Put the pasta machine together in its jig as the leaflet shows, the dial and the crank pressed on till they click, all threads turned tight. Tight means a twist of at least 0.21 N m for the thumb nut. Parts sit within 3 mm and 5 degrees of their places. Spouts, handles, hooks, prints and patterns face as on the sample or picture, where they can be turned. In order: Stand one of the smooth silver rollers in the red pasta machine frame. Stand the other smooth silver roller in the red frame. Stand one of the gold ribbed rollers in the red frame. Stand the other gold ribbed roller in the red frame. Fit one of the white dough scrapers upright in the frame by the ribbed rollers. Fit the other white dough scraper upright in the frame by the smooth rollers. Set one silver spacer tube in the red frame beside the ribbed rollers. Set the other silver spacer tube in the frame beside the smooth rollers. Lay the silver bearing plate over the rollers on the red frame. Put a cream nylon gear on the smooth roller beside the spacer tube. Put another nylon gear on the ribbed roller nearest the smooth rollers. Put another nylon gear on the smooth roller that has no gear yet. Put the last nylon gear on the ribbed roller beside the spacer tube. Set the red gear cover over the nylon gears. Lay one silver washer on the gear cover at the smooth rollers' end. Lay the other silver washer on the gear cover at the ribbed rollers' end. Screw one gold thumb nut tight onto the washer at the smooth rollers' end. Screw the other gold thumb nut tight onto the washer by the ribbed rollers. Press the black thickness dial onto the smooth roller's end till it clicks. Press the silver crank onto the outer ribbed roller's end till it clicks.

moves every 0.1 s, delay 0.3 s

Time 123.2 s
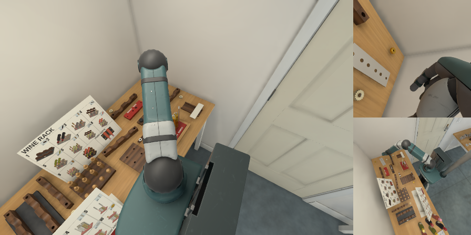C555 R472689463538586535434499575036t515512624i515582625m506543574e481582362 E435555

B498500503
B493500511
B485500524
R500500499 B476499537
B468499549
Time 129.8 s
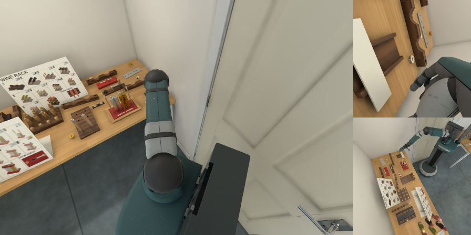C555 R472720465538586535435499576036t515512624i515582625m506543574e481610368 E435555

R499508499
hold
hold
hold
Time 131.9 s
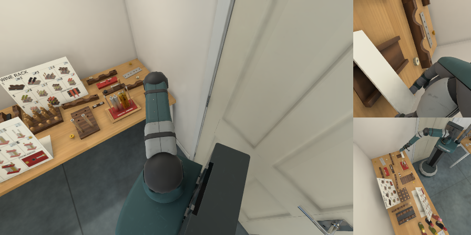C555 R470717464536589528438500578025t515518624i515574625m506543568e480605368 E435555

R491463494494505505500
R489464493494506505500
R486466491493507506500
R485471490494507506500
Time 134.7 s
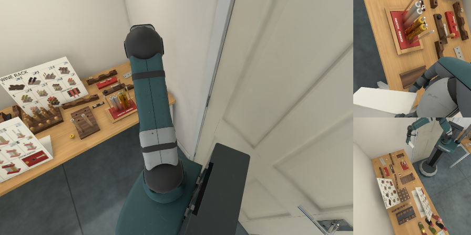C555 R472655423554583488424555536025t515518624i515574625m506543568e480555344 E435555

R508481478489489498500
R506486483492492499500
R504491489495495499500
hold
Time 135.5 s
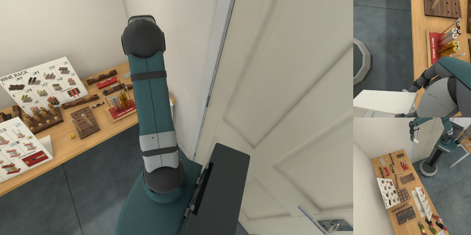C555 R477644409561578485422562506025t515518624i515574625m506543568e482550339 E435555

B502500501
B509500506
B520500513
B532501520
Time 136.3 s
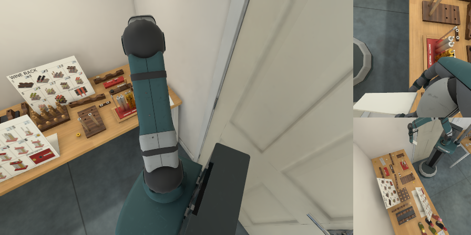C555 R477644409561578485422562506025t515518624i515574625m506543568e481550339 E435555

B568503542
B570503543
B571503544
B570503542
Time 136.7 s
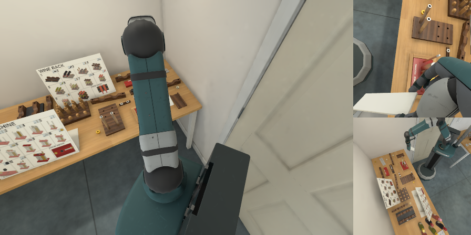C555 R476644409561578485422562506025t515518624i515574625m506543568e482550339 E435555

B567503541
B562502538
B556502534
B549502530
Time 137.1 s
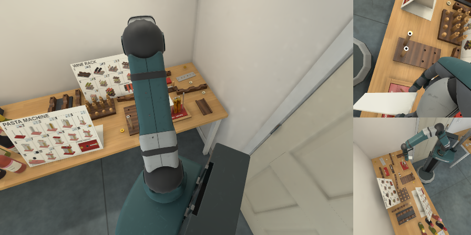C555 R477644409561578485422562506025t515518624i515574625m506543568e482550339 E435555

B540501525
B530501517
R503499499 B519500511
B508500504
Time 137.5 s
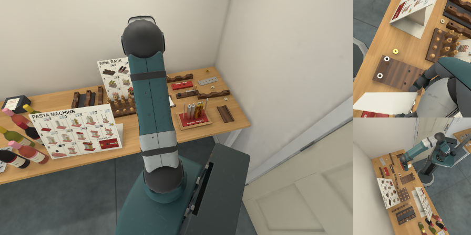C555 R477644409561578485422562506025t515518624i515574625m506543568e482550339 E435555

B504500495
R502500500 B508500485
B516500472
R498501502 B524499458
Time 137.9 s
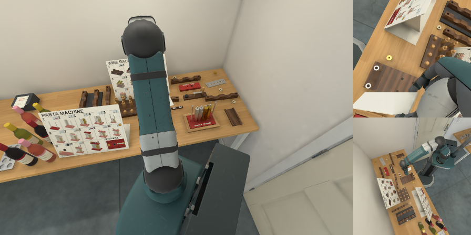C555 R477644409561578485422562506025t515518624i515574625m506543568e482550339 E435555

B530499446
B535498436
R501500500 B538498429
B541497423
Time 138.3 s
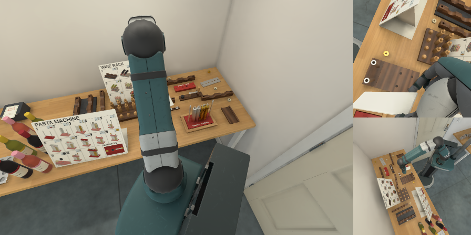C555 R477644409561578485422562506025t515518624i515574625m506543568e482550339 E435555

B544497419
B546496417
R500500501 B546496417
B544497420
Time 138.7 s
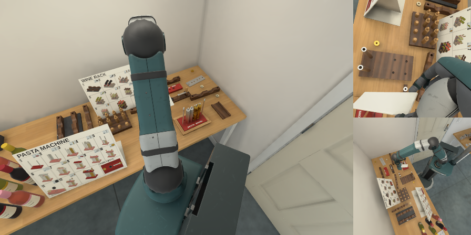C555 R477644409561578485422562506025t515518624i515574625m506543568e482550339 E435555

B541497426
B538497431
B534497438
B529498450
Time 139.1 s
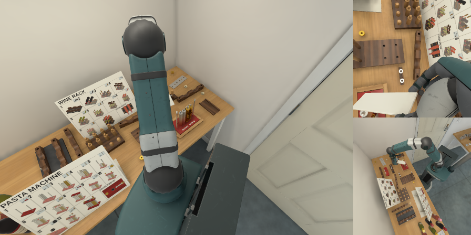C555 R477644409561578485422562506025t515518624i515574625m506543568e482550339 E435555

R500500499 B523499461
B516499473
R499499499 B509499483
hold
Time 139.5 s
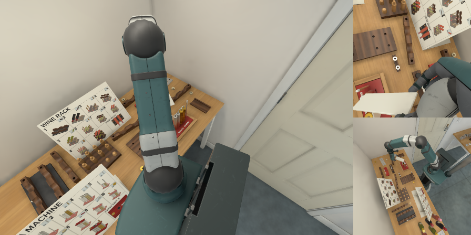C555 R477645409561578485422562506025t515518624i515574625m506543568e482550339 E435555

hold
R500500499
hold
hold
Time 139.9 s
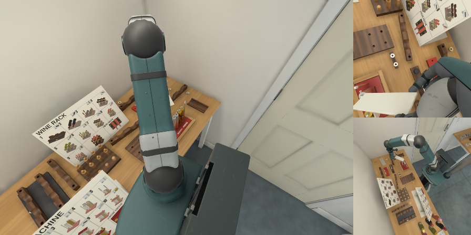C555 R477644409561578485422562506025t515518624i515574625m506543568e482550339 E435555

hold
hold
R501495500499499500500 B500500500
R502492500498498500500t499503500i501497500
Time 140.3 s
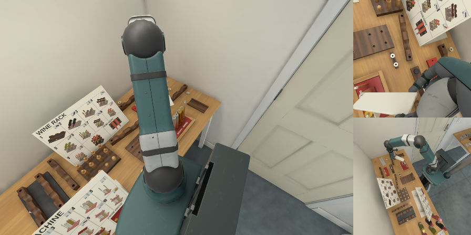C555 R477644409561578485422562506025t515518624i515574625m506543568e482550339 E435555

R503499500496495500500
R505510499494493500500t500502500i501498500m500500501
R507521500491491500500
R509526500489489501500i500498500m500500502
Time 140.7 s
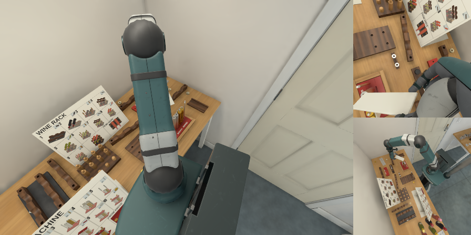C555 R478643409561577485422562501026t515518625i515574625m506543568e482550340 E435555

R509529500488487501500
R509529499487487502500
R510529499487487503500
R510529499487488503500m500500501
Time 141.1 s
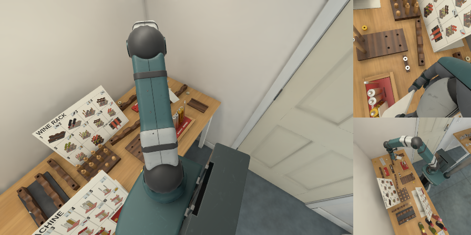C555 R481653409563576483422560480026t515518625i515575626m506543570e482558347 E435555

R510529499488488504500
R509529499488488505500
R510529499487488506500
R510529499487489506500
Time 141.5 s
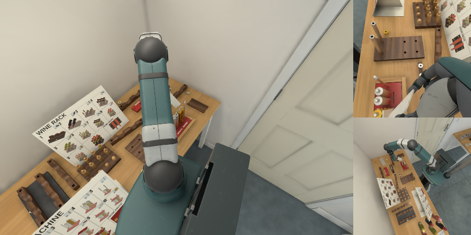C555 R485665408562576480425550456026t515518625i515575626m506543571e483571356 E435555

R510529500487490507500
R509529500488490507500
R509528500488491508500
R509525500489492507500
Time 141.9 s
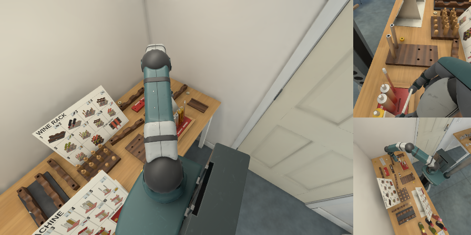C555 R490677408559577476430533437026t515518625i515575626m506543571e484586364 E435555

R507520500491494506500
R504515499494495505500
R501508499497497503500
hold
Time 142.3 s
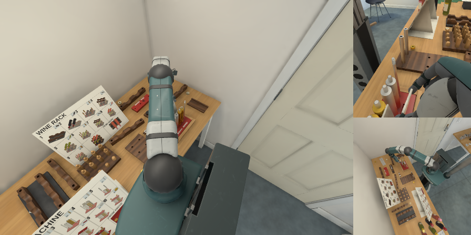C555 R494687408553579470435515425026t515518625i515575626m506543571e487603368 E435555

hold
hold
hold
Rt502504499i500496499
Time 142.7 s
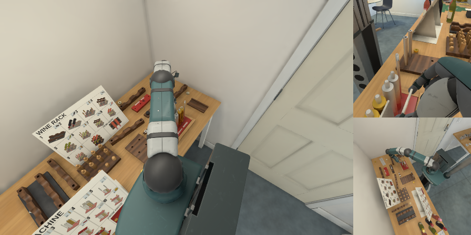C555 R494689408552580469437511423026t515518625i515575626m506543571e487607368 E435555

Rt502508499i501492499m500500499
Rt502512498i501488498m500500497
Rt501513498i501487498
Rt500514497i501486497m500500497
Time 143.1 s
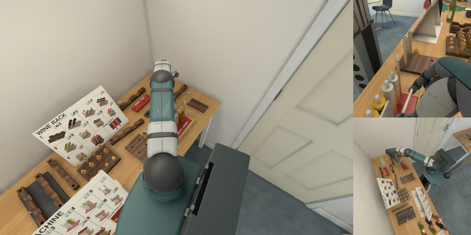C555 R494689408552580469437511423025t516519624i515574625m506543571e487607368 E435555

Rm500500497
Rm500500497
Rm500500497
hold
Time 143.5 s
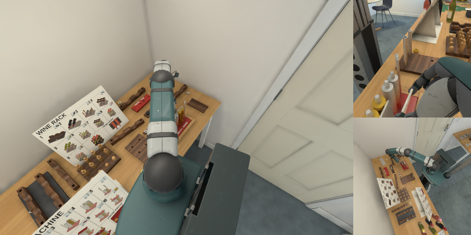C555 R494689408552579469437512423024t516519624i515573625m506544567e487607368 E435555

R499500498
R497501496499499500500m500501499
R495502493
R493503491500498500500
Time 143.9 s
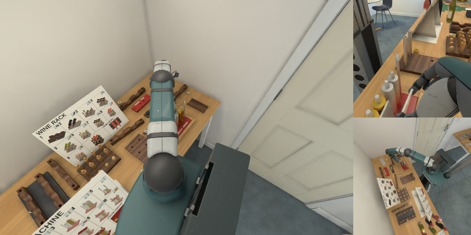C555 R494689407552579469437512423024t515519624i515573625m506544564e487606368 E435555

R491503489500498500500
R490503487500497500500
R490504485500497500500
R491504485500497500500
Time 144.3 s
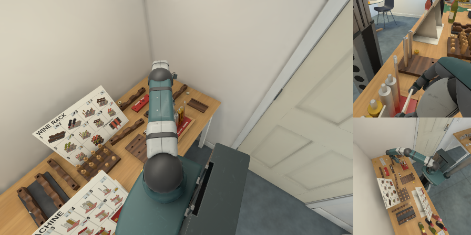C555 R491690404553579470439511422024t515519624i515573625m506545563e485603368 E435555

R494504486
R497504488500499500500
R500503491
R501502493
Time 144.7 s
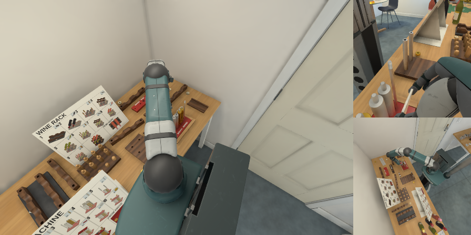C555 R487692398554579472442511419024t515519624i515573625m506545563e482597367 E435555

R502501495
R503501497
hold
hold
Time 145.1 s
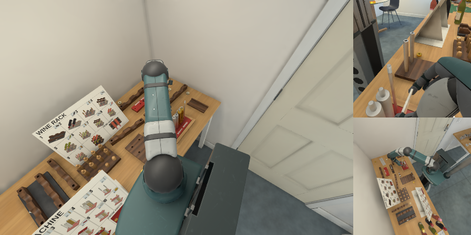C555 R487693395554579472442511419024t515519624i515573625m506545563e481595366 E435555

R500500500
hold
hold
hold
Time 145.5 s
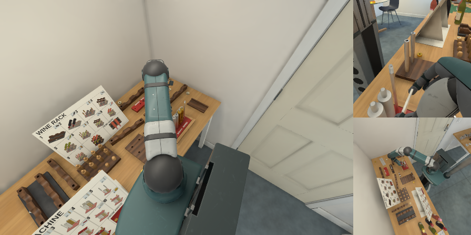C555 R488694395554579472442511419024t515519624i515573625m506545563e482595366 E435555

hold
hold
hold
hold
